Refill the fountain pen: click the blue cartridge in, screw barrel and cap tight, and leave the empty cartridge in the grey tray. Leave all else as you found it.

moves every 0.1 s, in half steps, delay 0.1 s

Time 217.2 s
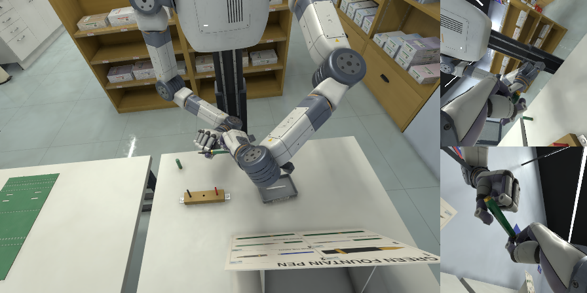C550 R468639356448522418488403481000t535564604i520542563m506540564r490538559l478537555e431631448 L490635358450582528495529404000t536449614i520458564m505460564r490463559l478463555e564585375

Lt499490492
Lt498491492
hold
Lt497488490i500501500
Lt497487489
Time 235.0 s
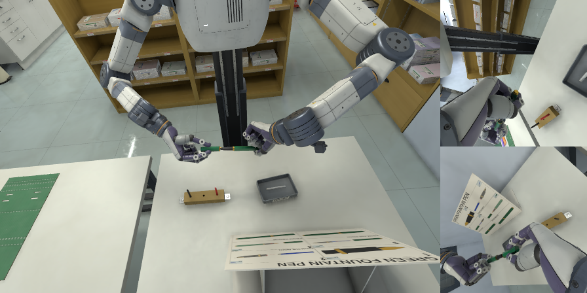C550 R474628356599516501490571430006t515535624i524555626m506556626r490543556l478542550e382610441 L506635356435575486503484401000t536443608i521458563m505460564r490463559l478463555e597582388

R511502502
R510502500
R510502500
R513502501
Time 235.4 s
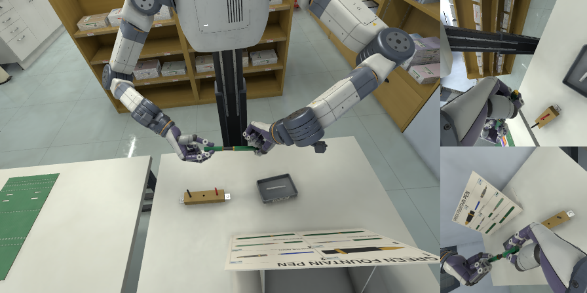C550 R477628356599516501490571430006t515535624i524555626m506556626r490543556l478542550e383612441 L506635356435575486503484401000t536443608i521458563m505460564r490463559l478463555e597582388

R513502501 Li499503501
R513500501
R510502500
R510502500
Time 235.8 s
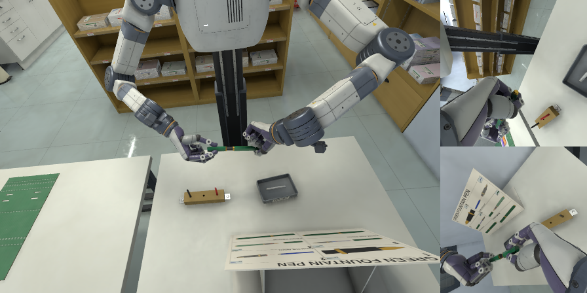C550 R479629356599516501490571430006t515535624i524555626m506556626r490543556l478542550e385613440 L506635356435575486503484401000t536443608i520459563m505460564r490463559l478463555e597582388

R510502500 Li500502500
R513500501
R513500501
R513502501
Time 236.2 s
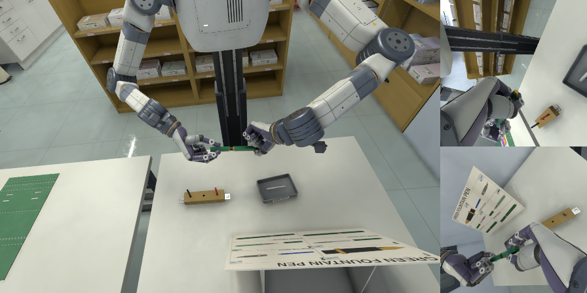C550 R482629356599516501490571430006t515535624i524555626m506556626r490543556l478542550e387614440 L506635356435575486503484401000t536443608i521459563m505460564r490463559l478463555e597582388

R513502501
R510502500
R498500500 L498500500i499502500
hold
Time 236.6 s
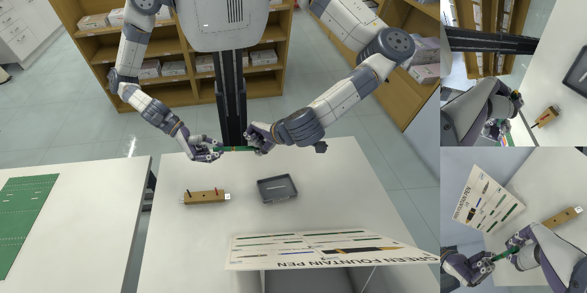C550 R484629356599516501490571430006t515535624i524555626m506556626r490543556l478542550e389615439 L507635356436575486503484401000t536443608i521459563m505460564r490463559l478463555e597582389

hold
L500500500i499501499
hold
hold
R502500500548506501500
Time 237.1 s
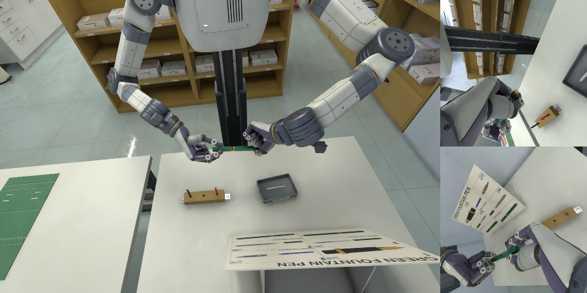C550 R483629356599516501490571430006t515535624i524555626m506556626r490543556l478542550e388615439 L506635356435575486503484401000t536443607i521458563m505460564r490463559l478463555e597582389

R500500500596514504500 Li499503500
R499500496617518507500
R501502496619518506500
R501500498621516506500
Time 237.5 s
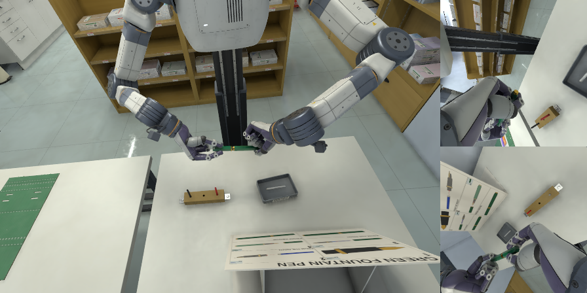C550 R483629357599516502485596476006t514535624i524555625m506556626r490543556l478542550e391615427 L506635356435575486503484401000t536443607i521458563m505460564r490463559l478463555e597582389

R500498500621516506500e552494417
R500498500619516506500
R500498502616514505500e531480433
R500500502618514504500e506464433
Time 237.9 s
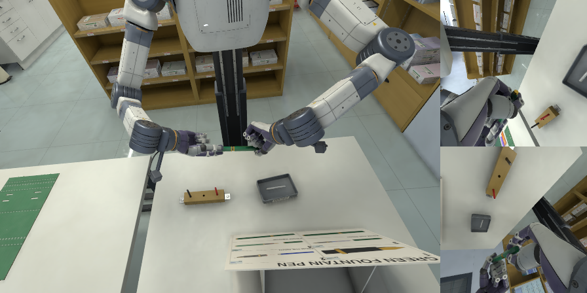C550 R483629356598517504484579559006t514535624i524555625m506556626r490543556l478542550e401613410 L506635356435575486503484401000t536443608i521458563m505460564r490463559l478463555e597582389

R500500498619516506500e510470446
R497500497619518506500
R500500500616518505500
R502500501616518505500
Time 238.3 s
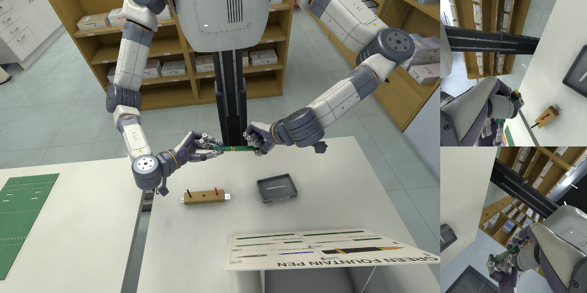C550 R483629356598516507492505600006t514535624i524555625m506556626r490543556l478542550e404609400 L506635356435575486503484401000t536443608i521458563m505460564r490463559l478463555e597582389

R502500501616518505500 Li499503501
R500502502616518505500
R500502502616518505500
R499502502616518505500
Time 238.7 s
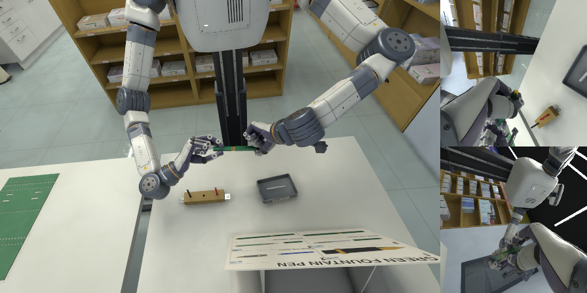C550 R484629356599514507505429570006t514535624i524555625m506556626r490543556l478542550e409614404 L507635356435575486503484401000t536443608i520458563m505460564r490463559l478463555e597582389

R500500502616518505500
R501498504616518505500
R501498504616518505500
R500498502616518505500
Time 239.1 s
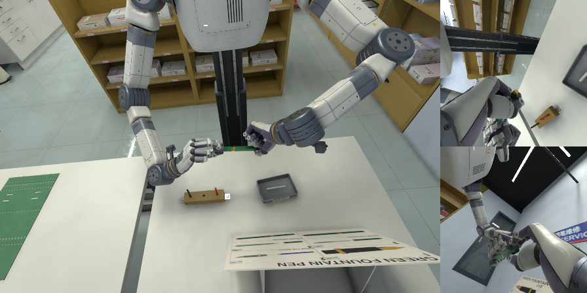C550 R483629356599512506512401491006t514535624i524555625m506556626r490543556l478542550e402619420 L506635356435575486503484401000t536443608i520459563m505460564r490463559l478463555e597582389

R500500502617518507500
R502498501617518507500 Li499502500
R503498503609518507500
R501500504569512506500t503515495m499491495
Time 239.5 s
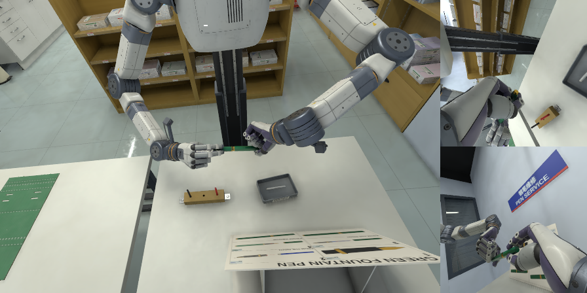C550 R483629356599511504509443419006t514535624i524555625m506556626r490543556l478542550e389615435 L506635356435575486503484401000t536443608i520459563m505460564r490463559l478463555e597583389

R501500504526506504500
hold
R502498500500500500500
hold
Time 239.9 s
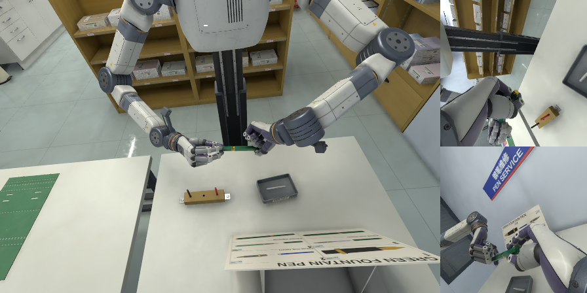C550 R483629357599512502505471404005t515535624i524555625m505555625r490543556l478542550e383611437 L506635356435575486503484401000t536443608i520458563m505460564r490463559l478463555e597583389

Rt502510497i498494497m501494497
hold
hold
hold
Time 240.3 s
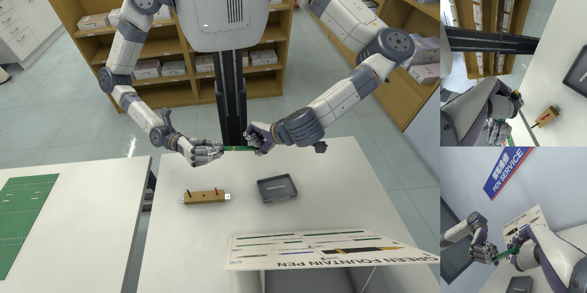C550 R483629357599512502505471404007t515534624i524555625m506556625r490543556l478542550e383611437 L506635356435575486503484401000t536443608i520458563m505460564r490463559l478463555e597582389

R502498500
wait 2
Li500502500
hold
Rt501506499i499497499m500497499
Rt499500500i500499500m500499500
Rt500498500i500502500m500502500
Rt500496500i500504500m500504500
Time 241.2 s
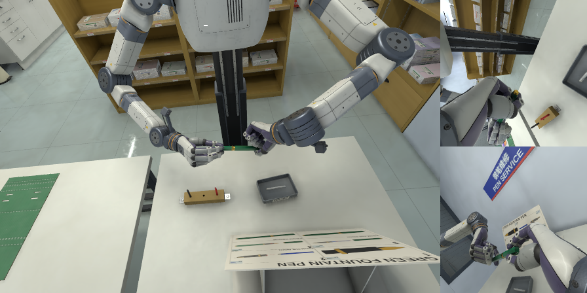C550 R484629357599512502506471404008t515533624i524556625m506556625r490543556l478542550e383610437 L507635356435575486503484401000t536443608i521458563m505460564r490463559l478463555e597582389

R502500500475496498500t501490500i500513500m500513500r500499502l500499501
R500500500429488497500i500513500m500514500r501496504l501498505 Li499503500
R500500500394484497500t500496500i500508500m500509500r500499505l500499504
R500500498382482496500m500502500r500499503l501499506
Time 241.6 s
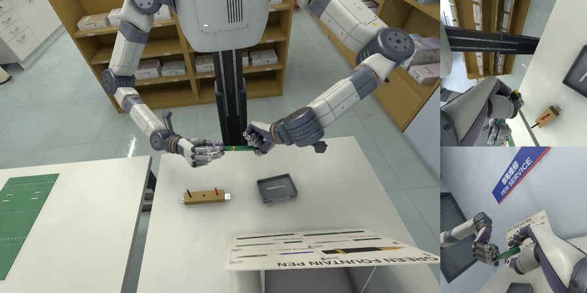C550 R484629357599512503508450414027t515524625i524566625m506567625r490542558l478541552e387614436 L506635356435575486503484401000t536443608i521458563m505460564r490463559l478463555e597583389

R500502498382480496500m500499500r500501504
R500502498381480494500t500501500r500500504l501499504
R500500500384480495500m500499500l500500502
R500498502384478495500r500500502l500500501
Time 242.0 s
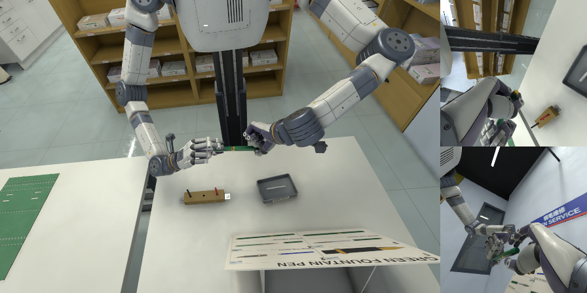C550 R484629357599513505513402483030t515524624i524569625m506569625r490541563l479540558e401619422 L506635356435575486503484401000t536443608i521459563m505460564r490463559l478463555e597582389

R500498500384478495500
R500498500381478494500r500499501
R500500498382480496500r500499501 Li498502500
R500500500384480495500
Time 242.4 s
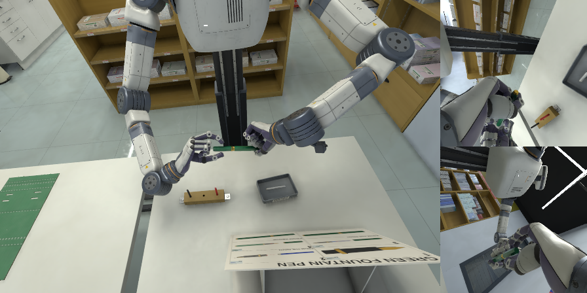C550 R484629357599514508506423564029t515525624i524569625m506569625r490541565l478540559e408614405 L506635356435575486503484401000t536443608i521459563m505460564r490463559l478463555e597582389

R500498500384480495500
R498498500384480495500 Li499502500
R498500500383480493500e465484507
R498500500383480493500 Li500502500
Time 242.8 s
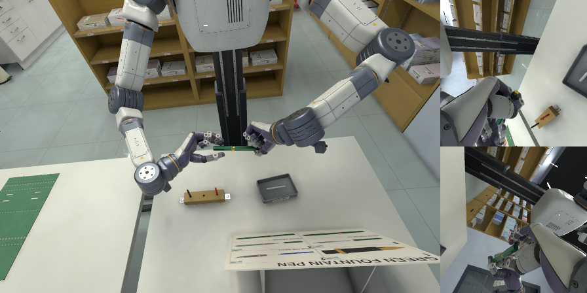C550 R484629357598518507493498600029t515525624i524569625m506569625r490540566l479540559e404608399 L506635356435575486503484401000t536443608i520458563m505460564r490463559l478463555e597582389

R500500500381480494500
R500500500383482493500
R500500502383482493500 Lt494475472
R498500500385482493500
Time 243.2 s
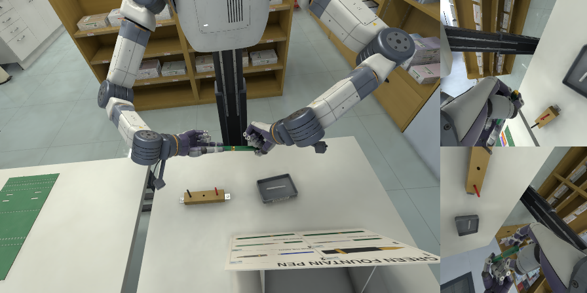C550 R484629357598519505482575564029t515525624i524569625m506569625r490540566l479540559e394606405 L506635356435575486503484401000t536443608i520458563m505460564r490463559l478463555e597582389

R498500500383480493500e454506573
R500502500383480491500
R500500500385482491500
R500500498385482491500
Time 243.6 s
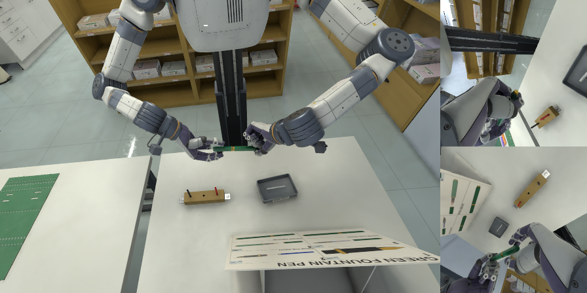C550 R484629357598517504484597483029t515525624i524569625m506569625r490540566l479540559e384607420 L506636356435575486503484401000t536443608i520458563m505460564r490463559l478463555e597583389

R498502500410486493500 Lt494476471
R498504500454494497500
hold
hold
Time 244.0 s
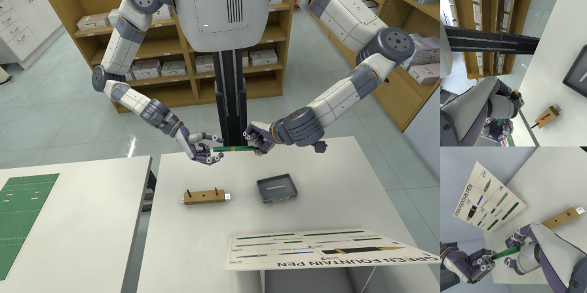C550 R484629357599516504492569428029t515525624i524569625m506569625r490540566l479540559e380607432 L506635356435575486503484401000t536443607i520458563m505460564r490463559l478463555e597583389

hold
Lt493476472
hold
hold
